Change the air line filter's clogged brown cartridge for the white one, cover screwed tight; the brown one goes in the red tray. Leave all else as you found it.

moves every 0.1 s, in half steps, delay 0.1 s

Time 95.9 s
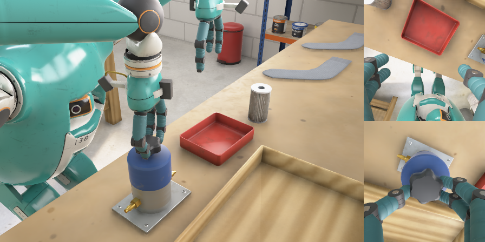C532 R483590378501600501505499600034t500475644i512528646m488524646e415527344 L512571436500600500467500406100t500558646i512442646m488442646e509532509

R494498500500388502500e507518486
R494498498500386500500
R496498498500386500500
R496498496500386500500
R496498496500388500500e505518488
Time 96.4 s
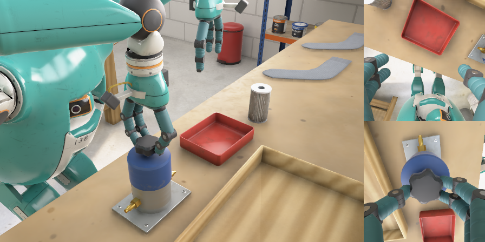C532 R483590379500600501416500555034t500475644i512528646m488524646e417530342 L512571436500600500467500406100t500559646i512442646m488442646e509532509

R496500494500388500500
R498498494500386500500
R498498494500388500500
R500500494500388500500e503516488
R500498494500388498500
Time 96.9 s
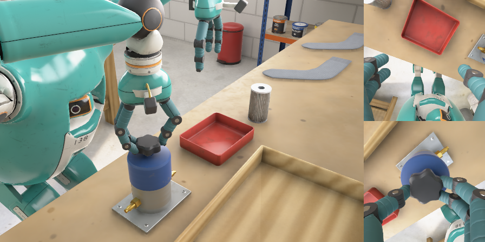C532 R482590380499600500410500456034t500475644i512528646m488524646e419534339 L512571436500600500467500406100t500559646i512442646m488442646e509532509

R502498494500386498500
R502500494502386500500
R504498494502388500500e506516492
R504498496502388500500
R504498496502388498500
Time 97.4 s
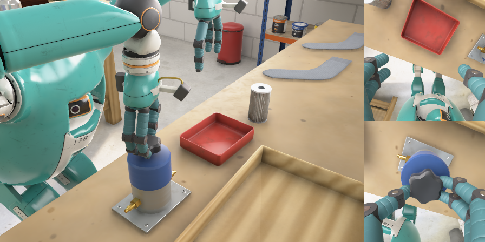C532 R481590379499600500493500400034t500475644i512527646m488524646e420537337 L512571436500600500467500406100t500559646i512442646m488442646e509532509

R504498498502388498500
R504498500502388498500e506512494
R504496500502388500500
R504496502502386500500
R504494502502386500500e506512496
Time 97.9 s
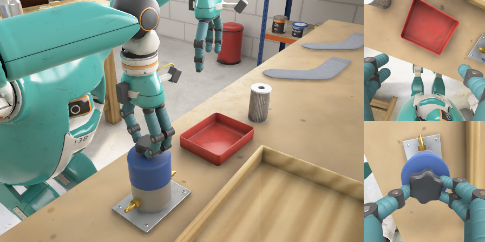C532 R481590378500600500582500443034t500475644i512527646m488524646e420540336 L512571436500600500467500406100t500559646i512442646m488442646e509532509

R502492502502388500500
R502492504502390500500
R500492504502400500500
R500492504500438500500
R498492506t500530487i500471489
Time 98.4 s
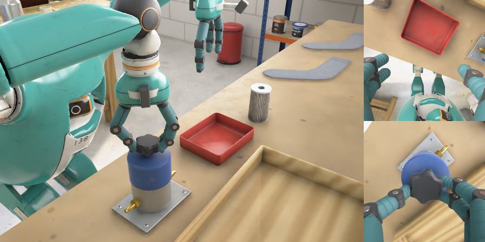C532 R481590377500600500596500526034t500475644i512527646m488524646e420542335 L512571436500600500467500406100t500559646i512442646m488442646e509532509

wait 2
R498492506t500516495i500485496m500488497
R500494506t500501500i500499500m500500501
Rt500499500i500501500m500502500
R498496506500508502500t500498500i500503500m500503500
R498498506500544502500t500497499i500504500m500503499e504502500
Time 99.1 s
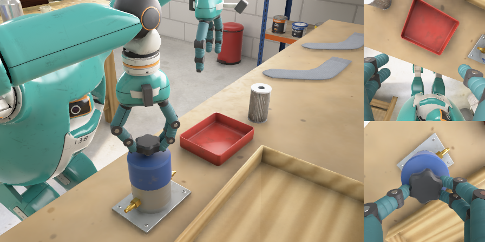C532 R481590378500600500596500527039t500472645i512529647m488526647e421541335 L512571436500600500467500406100t500559646i512442646m488442646e509532509

R500502504500580500500t500493500i500508500m500509500
R500504502500602500500t500491500m500511500
R500502502500610500500t500492500m500508500
R500502502500614500500t500496500i500502500e498494504
R500500500498614500500t500499500
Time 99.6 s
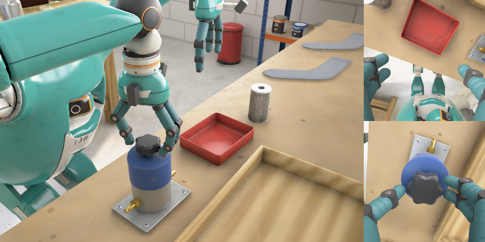C532 R481590379500600500586500448058t500462645i512537647m488537647e420540336 L512571436500600500467500406100t500559646i512442646m488442646e509532509

R500500500498614500500
R502500500500614500500e498490504
R502500500500614500500
R502500500500614500500
R500500500498614500500e496492506
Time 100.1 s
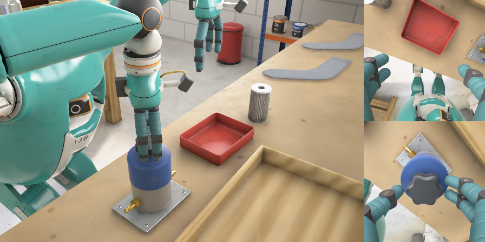C532 R482590378500600500496500400059t500461645i512537647m488537647e419537337 L512571436500600500467500406100t500559646i512442646m488442646e509532509

R500500500498614500500
R500500500500614500500
R500498500500614500500
R500500500500614502500e498490506
R502500500498614500500
